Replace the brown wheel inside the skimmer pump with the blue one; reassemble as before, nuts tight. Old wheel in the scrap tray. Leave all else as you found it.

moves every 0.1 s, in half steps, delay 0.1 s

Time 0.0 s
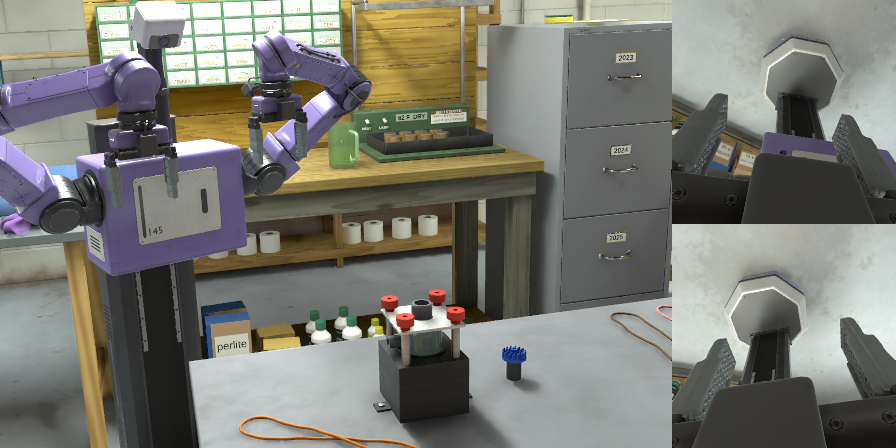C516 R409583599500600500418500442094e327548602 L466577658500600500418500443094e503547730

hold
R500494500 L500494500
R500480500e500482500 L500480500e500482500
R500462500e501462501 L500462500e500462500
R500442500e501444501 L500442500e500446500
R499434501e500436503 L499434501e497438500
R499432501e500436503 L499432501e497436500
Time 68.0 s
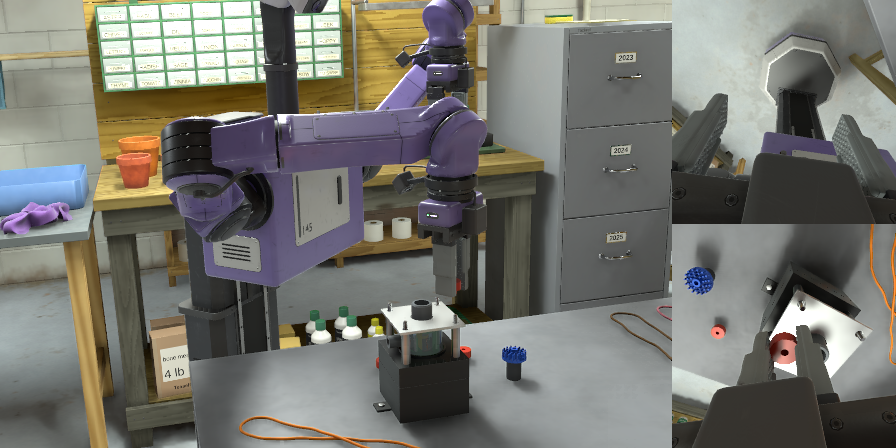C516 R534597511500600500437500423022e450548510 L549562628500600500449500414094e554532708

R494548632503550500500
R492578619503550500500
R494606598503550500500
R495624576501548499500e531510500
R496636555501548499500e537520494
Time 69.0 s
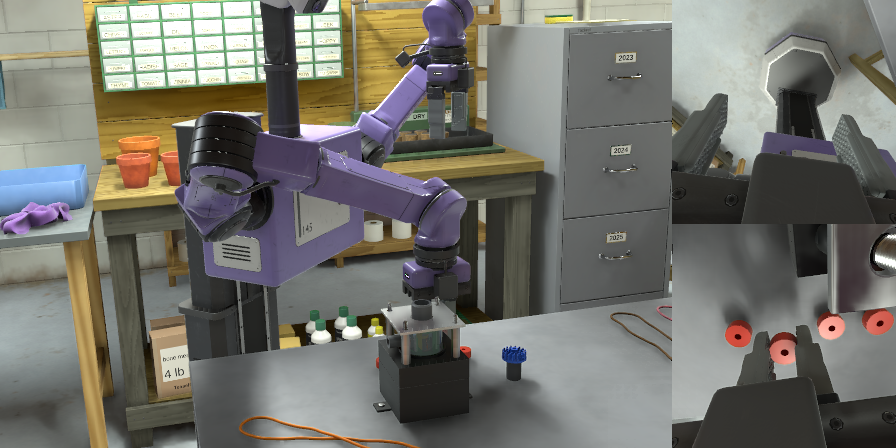C516 R533633540500600500404500473022e460547512 L549562628500600500449500414094e554532708

R499534501
R499518501500502500500
R500506500
hold
hold
R500504500500500500512
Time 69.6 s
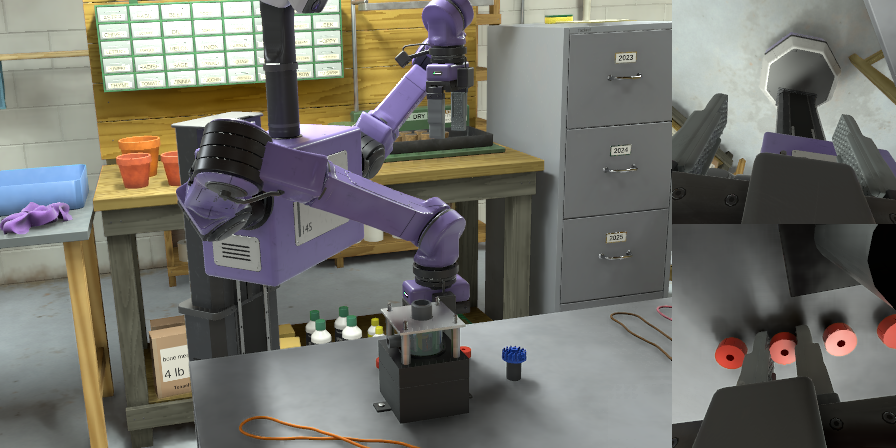C516 R533639540500600500403500477022e462549511 L549562628500600500449500414094e554532708

hold
hold
hold
R500494500
R500478500
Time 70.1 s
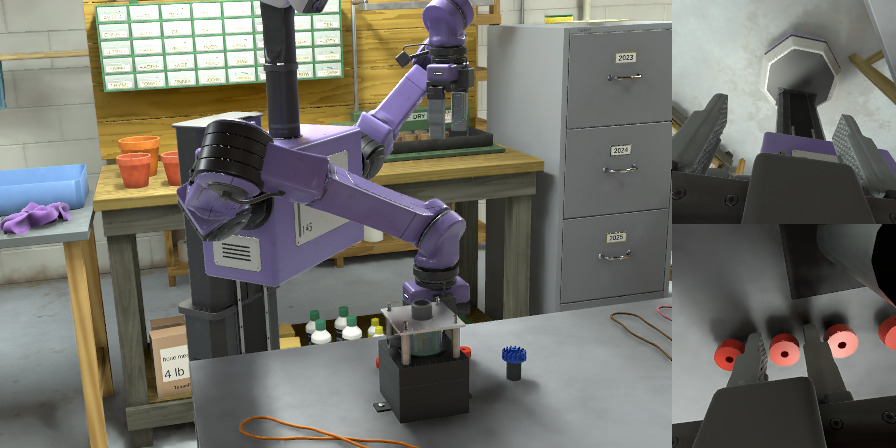C516 R533640540500600500403500477034e463549511 L549562628500600500449500414094e554532708

R500454500
R499422496e472474506
R497396492e462468507
R494376480e452468509
R491370469500500500503e448468510
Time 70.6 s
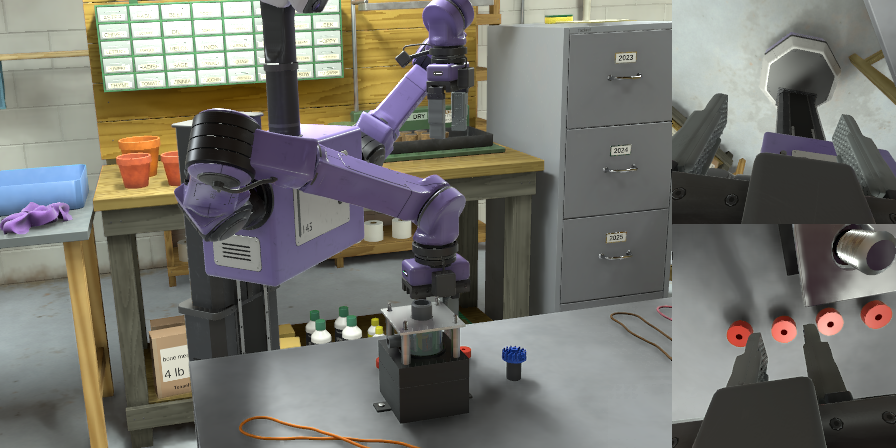C516 R533630540500600500403500477034e459546512 L549562628500600500449500414094e554532708

R487370451e446474509
R481378436501500501503e446480506
R475390417e445490502
R471406401500500503503e449498497
R468430387499500501500e452510492
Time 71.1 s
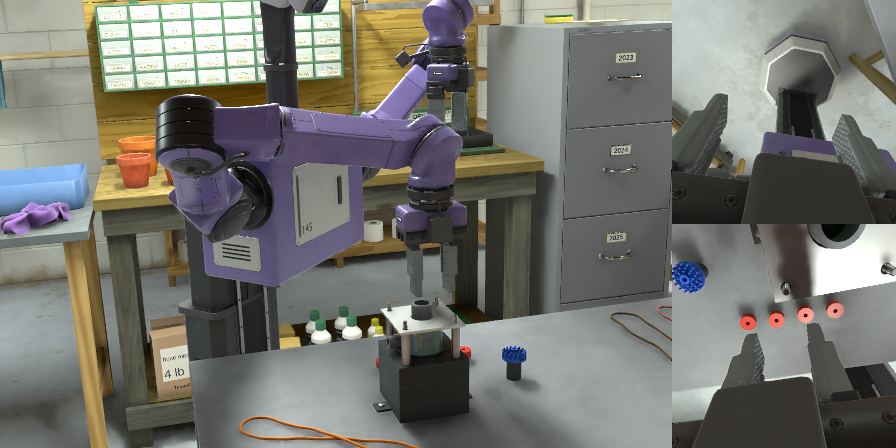C516 R530606531501600500403501477040e448541513 L549562628500600500449500414094e554532708

R467454383e458520489
R471486398e469526486
R477508421
R486518452
hold
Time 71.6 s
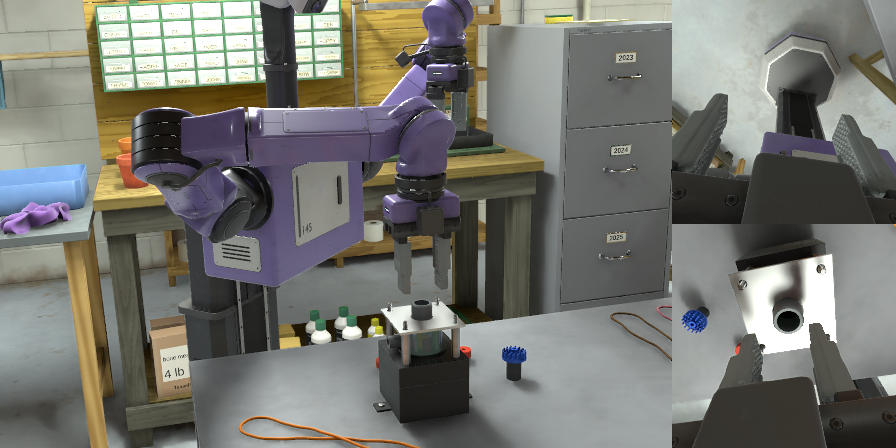C516 R524598510500600500403501477043e441544511 L549562628500600500449500414094e554532708

hold
hold
hold
hold
R500516500
R500530500
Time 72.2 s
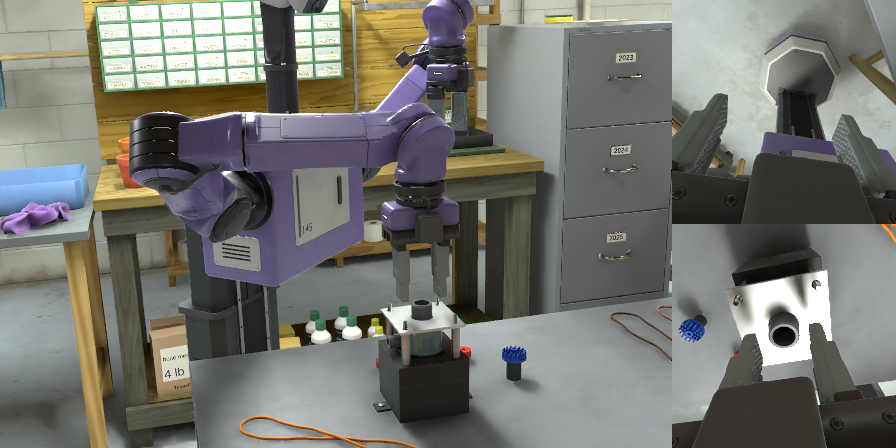C516 R524599508500600500403500477043e440546510 L549562628500600500449500414094e554532708

R500542500
R500540500
R500528500
R500516500
hold
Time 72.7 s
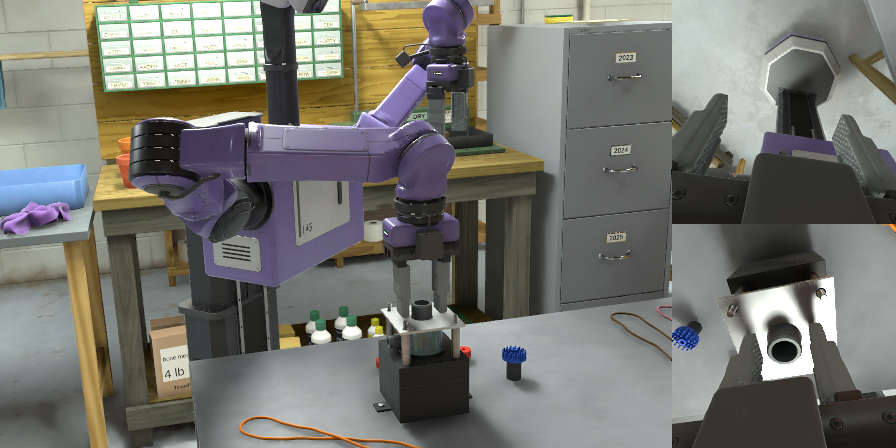C516 R524606508500600500403500477043e440547510 L549562628500600500449500414094e554532708

R500502500500500500477
hold
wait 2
R500498500
R500488500500500500490
R500476500
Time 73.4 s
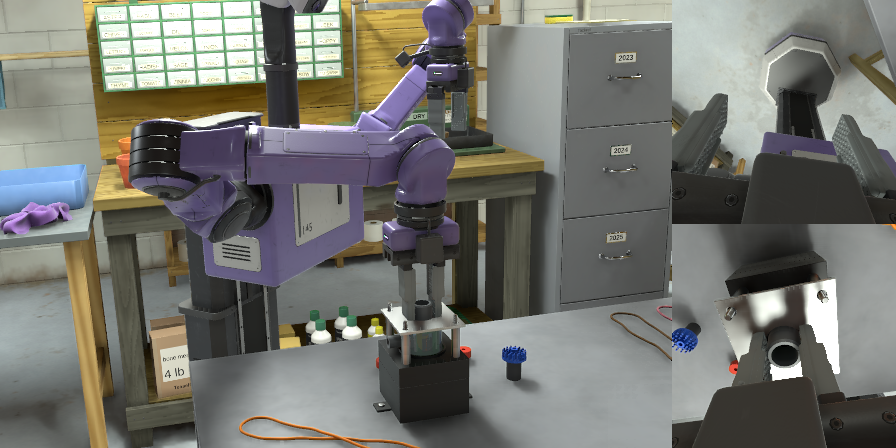C516 R524606508500600500403500477028e440548509 L549562628500600500449500414094e554532708

R500464500
R500458500e500490506
R499450501
R500448500
R500458500
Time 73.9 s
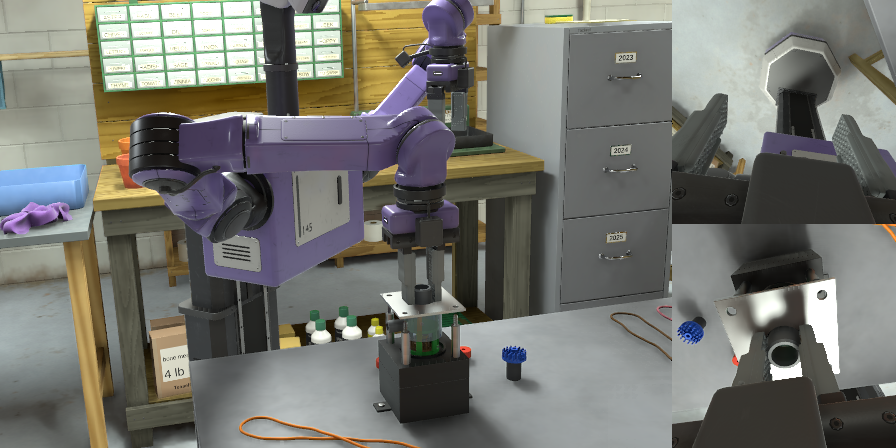C516 R524601508500600500403500477028e440546510 L549562628500600500449500414094e554532708

hold
hold
hold
hold
R494482503
R484466504
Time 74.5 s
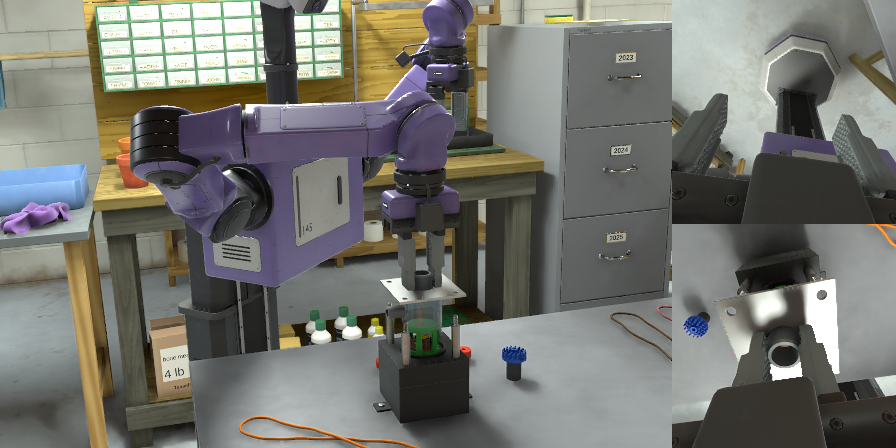C516 R524595508500600500403500477028e440544511 L549562628500600500449500414094e554532708

R453446507
R418442512e428520499
R384458518e402562485
R364486521e392608475
R360526519e397646474
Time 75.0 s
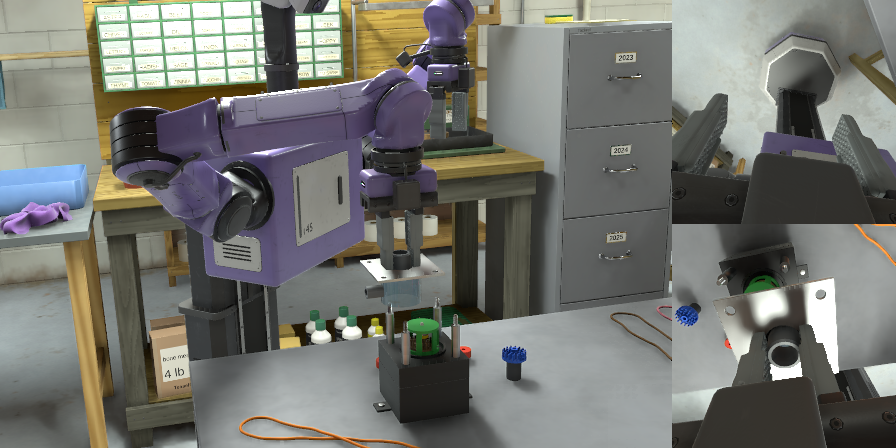C516 R517588509500600500403500477028e431546512 L550562628500600500449500414094e554532708

R367560518e408670482
R388590516e421674495
R407612515e429664512
R429630512e432642529
R446640509e442624539
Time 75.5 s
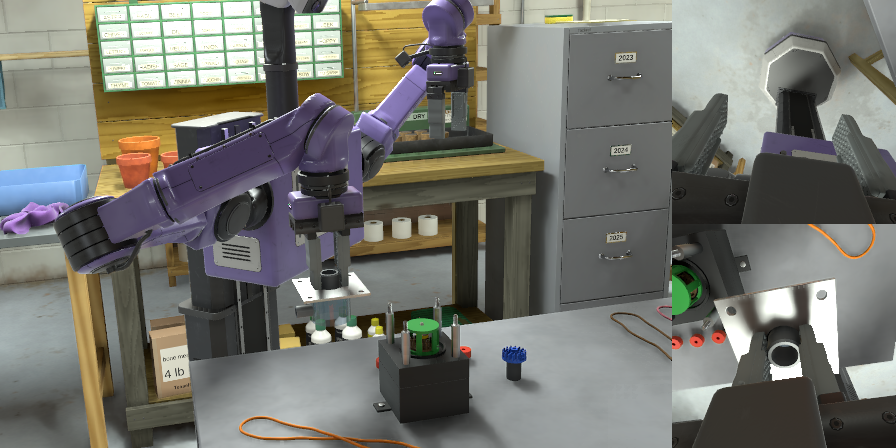C516 R492596513501600500403501476028e413576509 L549562628500600500449500414094e554532708

R465638504
R479624504
R492594503
R497564503
R500536503
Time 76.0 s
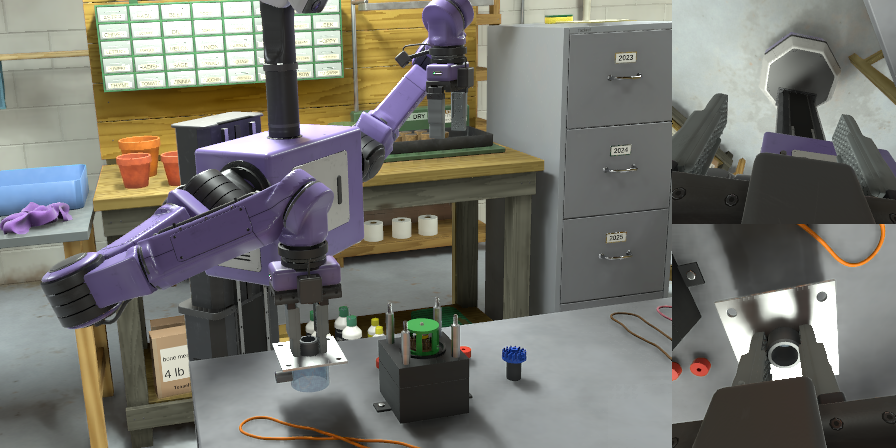C516 R484623514500600500403500477028e404596515 L549562628500600500449500414094e554532708

hold
hold
hold
hold
R500502500500500500516
hold
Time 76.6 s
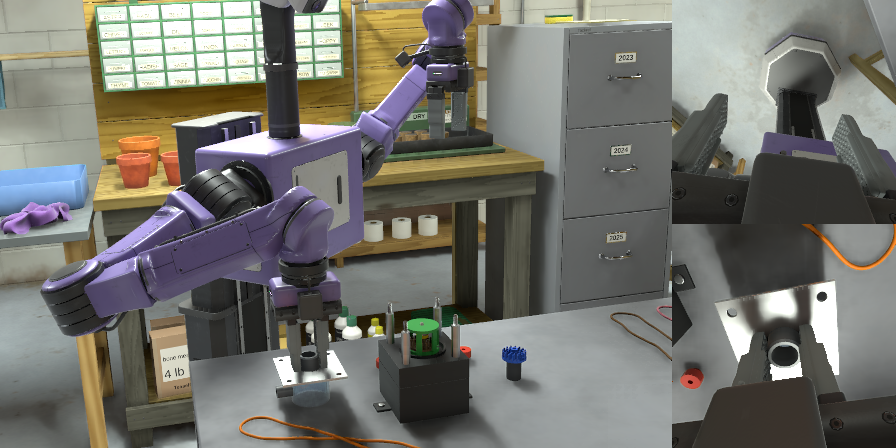C516 R484627514500600500403500476028e404598517 L549562628500600500449500414094e554532708

hold
hold
R500496500
R500478500
R501454499
R510422499
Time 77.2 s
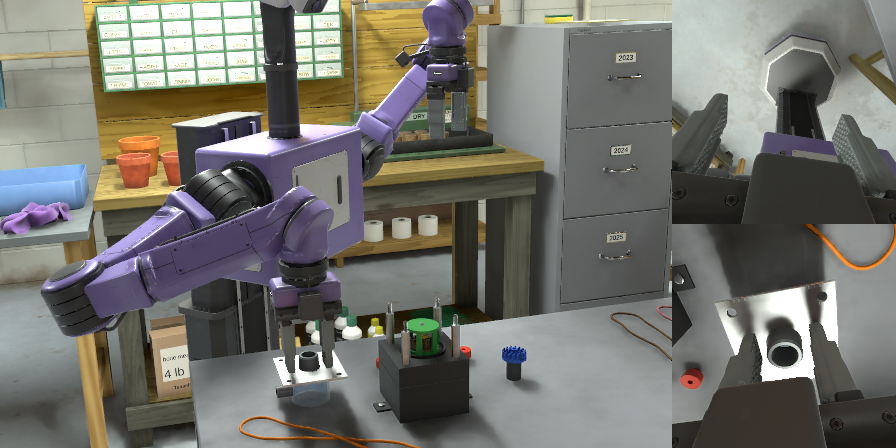C516 R484627514500600500403500476044e404598516 L549562628500600500449500414094e554532708

R524398496500502500504
R549388493
R575388490500500500504
R600404487
R617420484500500500504
